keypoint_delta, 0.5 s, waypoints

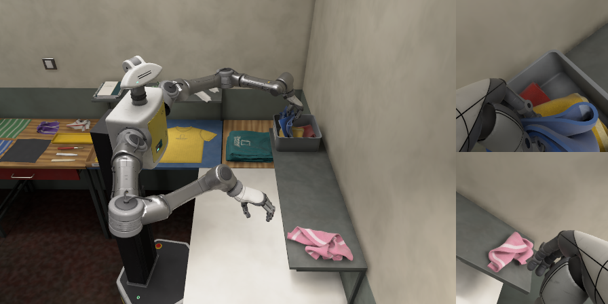R 116 989 913, 17 98 -3, 97 -18 -15, 59, tips 12 13 134, 24 88 136, 6 89 135, -11 89 131. L 350 1032 1654, -25 97 0, -97 -25 1, 4, tips 16 -36 136, 30 -55 135, 8 -58 136, -11 -54 130. Base. Camera 1485, 0 61 80, 100 0 0

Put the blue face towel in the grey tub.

R500500500495501501504499500t499500500i500500500m500500500r500500500 L529533500474488501463491501t505461483i490516492m498512494r500503499 B500500500
